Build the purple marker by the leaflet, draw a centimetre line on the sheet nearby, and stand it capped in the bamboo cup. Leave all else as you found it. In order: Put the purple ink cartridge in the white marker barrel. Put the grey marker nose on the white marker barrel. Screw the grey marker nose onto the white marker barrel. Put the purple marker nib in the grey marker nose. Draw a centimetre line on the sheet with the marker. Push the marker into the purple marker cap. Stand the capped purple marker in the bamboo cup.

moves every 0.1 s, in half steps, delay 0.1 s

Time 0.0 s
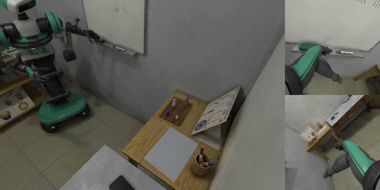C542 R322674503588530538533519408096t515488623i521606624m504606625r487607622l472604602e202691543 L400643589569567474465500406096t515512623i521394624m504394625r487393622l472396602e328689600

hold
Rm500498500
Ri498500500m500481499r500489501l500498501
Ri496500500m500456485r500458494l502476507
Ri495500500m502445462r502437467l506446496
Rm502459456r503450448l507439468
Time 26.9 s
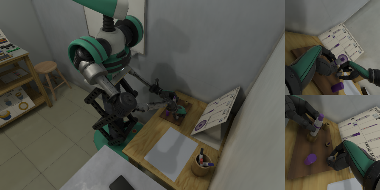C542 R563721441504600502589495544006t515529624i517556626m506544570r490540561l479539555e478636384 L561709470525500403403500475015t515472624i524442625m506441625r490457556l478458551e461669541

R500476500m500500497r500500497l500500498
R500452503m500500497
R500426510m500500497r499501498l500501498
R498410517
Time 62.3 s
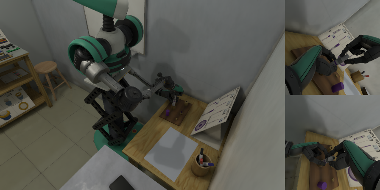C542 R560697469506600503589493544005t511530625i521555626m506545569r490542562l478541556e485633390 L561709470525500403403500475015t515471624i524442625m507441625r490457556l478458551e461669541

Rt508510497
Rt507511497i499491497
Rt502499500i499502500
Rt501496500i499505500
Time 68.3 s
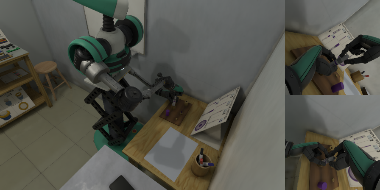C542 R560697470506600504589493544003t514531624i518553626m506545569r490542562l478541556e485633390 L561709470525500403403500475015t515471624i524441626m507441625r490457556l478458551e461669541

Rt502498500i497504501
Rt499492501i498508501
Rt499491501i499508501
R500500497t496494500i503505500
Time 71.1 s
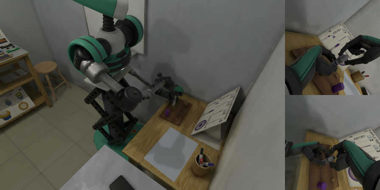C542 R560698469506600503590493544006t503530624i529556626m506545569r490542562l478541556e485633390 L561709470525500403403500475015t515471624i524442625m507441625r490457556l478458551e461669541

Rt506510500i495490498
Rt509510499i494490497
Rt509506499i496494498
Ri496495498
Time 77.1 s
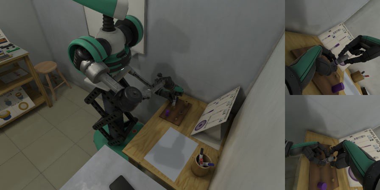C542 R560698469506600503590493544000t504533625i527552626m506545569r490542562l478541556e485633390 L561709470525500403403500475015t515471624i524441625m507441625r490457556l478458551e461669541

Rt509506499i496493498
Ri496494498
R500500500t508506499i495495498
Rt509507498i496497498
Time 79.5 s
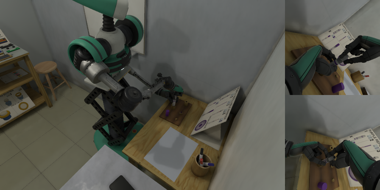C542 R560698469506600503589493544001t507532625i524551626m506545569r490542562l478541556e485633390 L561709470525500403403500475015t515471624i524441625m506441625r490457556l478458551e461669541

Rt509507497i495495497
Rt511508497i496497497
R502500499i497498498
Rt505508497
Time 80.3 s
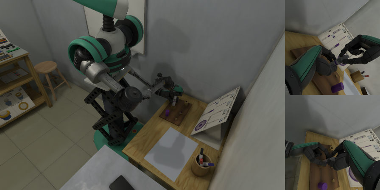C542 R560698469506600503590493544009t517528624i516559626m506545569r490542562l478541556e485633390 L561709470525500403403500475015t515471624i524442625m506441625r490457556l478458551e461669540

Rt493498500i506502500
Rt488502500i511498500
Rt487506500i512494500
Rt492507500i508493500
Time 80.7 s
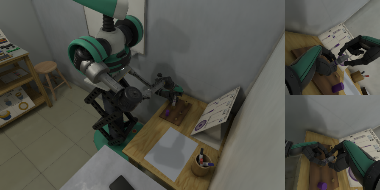C542 R560698469506600503590493544010t505527624i526559626m506545569r490542562l478541556e485633390 L561709470525500403403500475015t514471624i524442625m506441625r490457556l478458551e461669541

Rt500508500i501492499
R500500500t506510500i495490498
Rt508510499i493490497
Rt508506499i495494498
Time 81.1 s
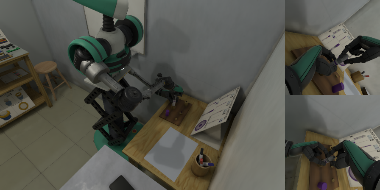C542 R560698469506600503590493544000t505534625i526550626m506545569r490542562l478541556e485633390 L561709470525500403403500475015t515471624i524441625m506441625r490457556l478458551e461669541

Rt508506499 Lt502483495i497511496
Rt509506499i497495498
Ri496495498
Rt509506498i495495497
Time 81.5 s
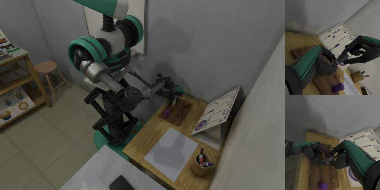C542 R560698469506600503589493544001t507532625i524551626m506545569r490542562l478541556e485633390 L561709470525500403403500475015t515470624i523441626m506441625r490457556l478458551e461669541

Rt510507497i495495497
Rt510508497i496495497
Rt506508497
Rt503505498i499496499
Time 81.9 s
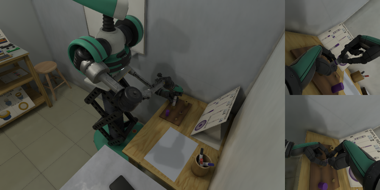C542 R559698470506600504589493544000t518536623i518551624m506545569r490542562l478541556e485633390 L561709470525500403403500475015t515470624i523441626m506441626r490457556l478458551e461669540

Rt499492501i498507502
Rt498488502i498510502
Rt497489502i498510501
Rt494494501i503505500
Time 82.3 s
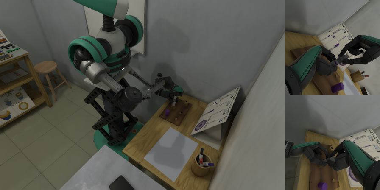C542 R560698469506600503590493544011t517527624i516560626m506545569r490542562l478541556e485633390 L561709470525500403403500475015t515470624i523441626m506441626r490457556l478458551e461669540

Rt489500500i509500500
Rt486505500i512496500
Rt489507500i510494500 Lt501484496m500508496
Rt497508500i504493500
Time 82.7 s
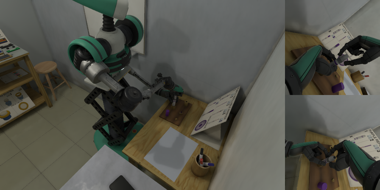C542 R560698469506600503590493544007t503529625i528557626m506545569r490542562l478541556e485633390 L561709470525500403403500475015t515471624i523441626m506441625r490457556l478458551e461669541

Rt504509499i497491498
Rt508510499i493489497
Rt509506500
Rt508505499i496494498
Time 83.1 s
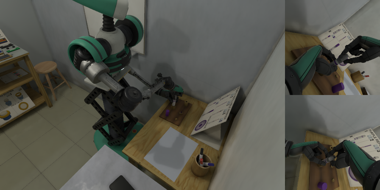C542 R560698469506600503590493544000t505534625i525551626m506545569r490542562l478541556e485633390 L561709470525500403403500475015t515471625i523441626m506441625r490457556l478458551e461669541

R500500500t509506499i497495498
Rt509506498i497495497
Rt509507498i496495497
Rt509507497i495495497
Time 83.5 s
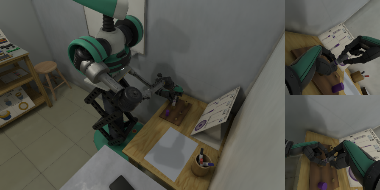C542 R560698469506600503589493544001t509532624i523552625m506545569r490542562l478541556e485633390 L561709470525500403403500475015t515470624i523441626m506441625r490457556l478458551e461669541

Rt509507498
Rt506507497i496495498
Rt504506498i498496499
Rt499494501i497506502
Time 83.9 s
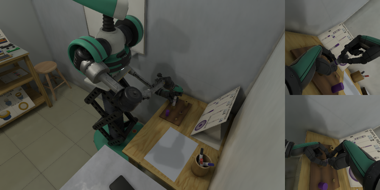C542 R559698470506600504589493544000t519537622i517551625m506545569r490542562l478541556e485633390 L561709470525500403403500475015t515471625i523441626m506441625r490457556l478458551e461669540

Rt498490502i498509502
Rt498488501i499510501
Rt497493500i502506500
Rt492498500i507502500 Lt500483495i499511496
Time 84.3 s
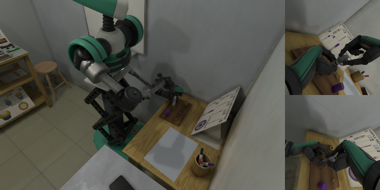C542 R560698469506600503590493544012t517525624i516560626m506545569r490542562l478541556e485633390 L561709470525500403403500475015t515471625i523442626m506441625r490457556l478458551e461669541

Rt487503500i511497500
Rt487507500i511494500
R500500500t493508500i506493499
Rt501508500i500492499
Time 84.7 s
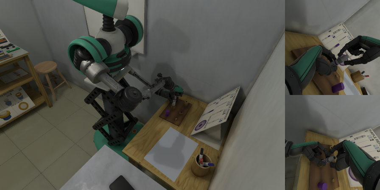C542 R560698469506600503590493544005t502531624i529555626m506545569r490542562l478541556e485633390 L561709470525500403403500475015t514471625i524442626m506441625r490457556l478458551e461669541

Rt507510499i495490498
Rt509510499i494490497
Rt508506500i495494498
Rt508506499
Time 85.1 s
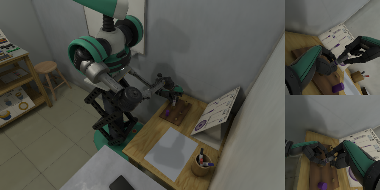C542 R560698469506600503590493544000t505533625i525550626m506545569r490542562l478541556e485633390 L561709470525500403403500475015t515471625i524442626m506441625r490457556l478458551e461669541

Rt509506499i496496498
Rt510506498i496495497
Rt510507498i496495497
Rt510508497i496495497
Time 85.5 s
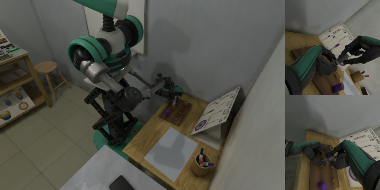C542 R560698469506600504589493544002t511532625i522551625m506545569r490542562l478541556e485633390 L561709470525500403403500475015t515471625i524441626m506441625r490457556l478458551e461669541

Rt507508497i496495498
Rt505507497
hold
Rt499492501i498508501
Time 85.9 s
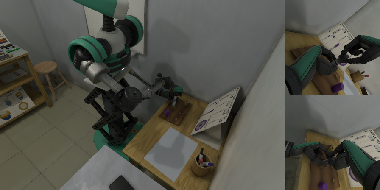C542 R560698470506600504589493544000t519537622i517550625m506545569r490542562l478541556e485633390 L561709470525500403403500475015t515471625i524441626m506441625r490457556l478458551e461669540

Rt498488502i498511502
R502500496t497489502i499510502
Rt493495501i505504501 Lt501483495m499507497
Rt488501500i510499500
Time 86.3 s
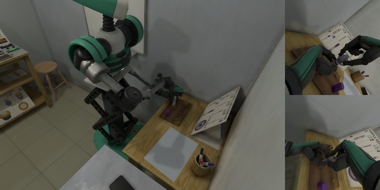C542 R560698469506600503590493544013t515525624i517561627m506545569r490542562l478541556e485633390 L561709470525500403403500475015t514471625i524442626m506441625r490457556l478458551e461669541

Rt486505500i512495500
Rt490507499i508494499
Rt498508500i502492499
Rt505509500i496491498
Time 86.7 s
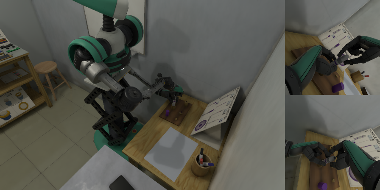C542 R560698469506600503590493544003t502531624i529554626m506545569r490542562l478541556e485633390 L561709470525500403403500475015t514471625i524442626m506441625r490457556l478458551e461669541

Rt509510499i494489497
Rt509507499i495493498
hold
Rt508506499i496495498
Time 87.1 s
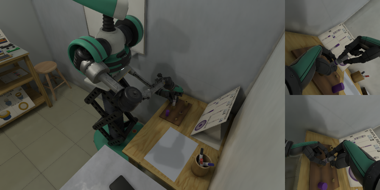C542 R560698469506600503590493544000t505533625i525551626m506545569r490542562l478541556e485633390 L561709470525500403403500475015t515471625i524441626m506441625r490457556l478458551e461669541

Rt509506498i496495497
Rt510507498i496496497
Rt511508498i496497498
Rt511510498i496497498
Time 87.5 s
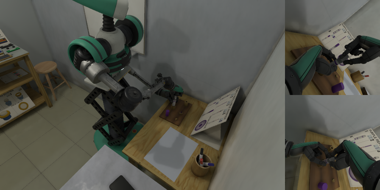C542 R560698470506600504589493544002t511530625i520549625m506545569r490542562l478541556e485633390 L561709470525500403403500475015t515471625i524441626m506441625r490457556l478458551e461669540

Rt508510497i497498498
Rt504508497
Rt499494500i498511502
Rt499490501i498514502
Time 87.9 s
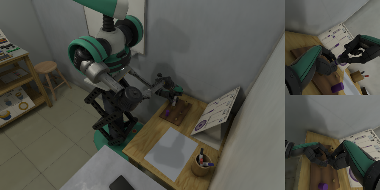C542 R560698470506600504589493544000t518534623i517548624m506545569r490542562l478541556e485633390 L561709470525500403403500475015t515471625i524441626m506441625r490457556l478458551e461669540

Rt498490501i498514502
Rt496494501i502508500
Rt491499500i508502500
Rt487504500i512497500
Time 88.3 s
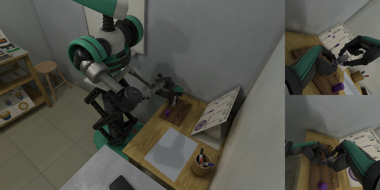C542 R560698469506600503590493544013t513525624i519561626m506545569r490542562l478541556e485633390 L561709470525500403403500475015t515471625i524442626m506441625r490457556l478458551e461669541

Rt488507500i511494500
Rt495508500i505493500
Rt502509499i498491498
Rt508510499i494489497
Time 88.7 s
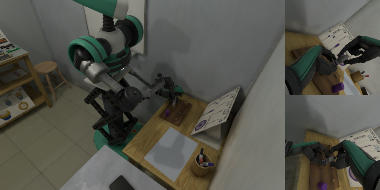C542 R560698469506600503590493544002t503532624i528553626m506545569r490542562l478541556e485633390 L561709470525500403403500475015t515471625i524441626m506441625r490457556l478458551e461669541

Rt509507500i494492498
hold
R500500500t508506499 Lt502483494m500507497
Rt509507498i497496498
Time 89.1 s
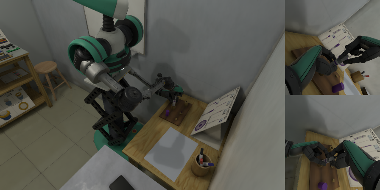C542 R560698469506600503589493544001t506532625i524550626m506545569r490542562l478541556e485633390 L561709470525500403403500475015t515471624i524441626m506441625r490457556l478458551e461669541

Rt510507498i496496498
Rt510508497i495496497
Rt511509497i496497497
Ri497497498
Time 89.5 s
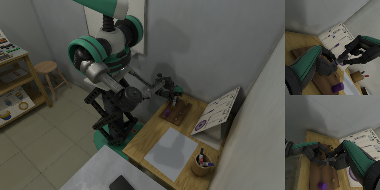C542 R560698470506600504589493544001t514531624i519550625m506545569r490542562l478541556e485633390 L561709470525500403403500475015t515470624i525441626m506441625r490457556l478458551e461669540

Rt505508498i498497498 Lt502484495i497512495
Rt500505499
Rt499499500i499501500
Rt498491501i498508501
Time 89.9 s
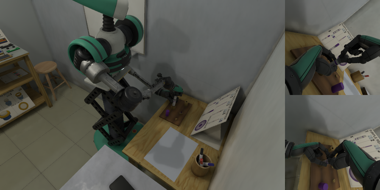C542 R559699470506600504589493544000t518536623i517551625m506545569r490542562l478541556e485633390 L561709470525500403403500475015t515471624i524441625m506441625r490457556l478458551e461669540

Rt498488501i498511501
hold
Ri500505501
Rt499498500
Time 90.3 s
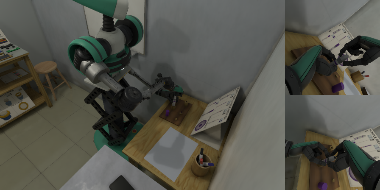C542 R560699469506600503590493544014t517525624i516561626m506545569r490542562l478541556e485633390 L561709470525500403403500475015t515471624i524442625m506441625r490457556l478458551e461669541

Ri501501500
Rt500501500i500500499
Rt499503500i499503499m500500502r500500502l500499501
Rt499504501i499504500r500498504l500498503
Rt499500500i499501500m500498504l500499503
Rt499504500i500495500
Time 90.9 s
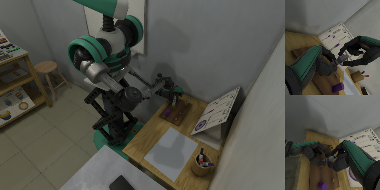C542 R560699469506600503590493544012t515527624i515564625m507545571r490540565l478539558e485633390 L561709470525500403403500475015t515471624i524442625m506441625r490457556l478458551e461669541

Rt500506500l501500501
Rt500505500i501495500
Rt500499500i501495500
Rt500504499i500496499
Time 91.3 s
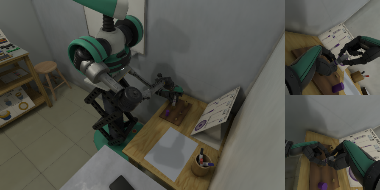C542 R560698469506600503589493544007t515530625i516560626m507543574r490540566l479539559e485633390 L561709470525500403403500475015t515471624i524442625m506441625r490457556l478458551e461669541

Rt501509497i501493497m500500498r500501498l500500498
Rt501511497i501493497m500500497r500500497
Rt501511497i501492497m500500497l501500497
Rm500500497r500500497 Lt501483495i498511496
Rt501509498m500500497r500500497l501501498
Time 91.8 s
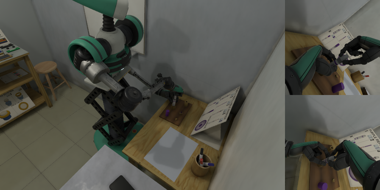C542 R560699469506600503590493544005t515531624i516558625m507543570r490540563l479539556e485633390 L561709470525500403403500475015t515471624i524442625m506441625r490457556l478458551e461669541

Rm500500497r500500497l500500498
hold
Rm500500497r500500497l500500498
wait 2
Rm500500497r499501498l500501498
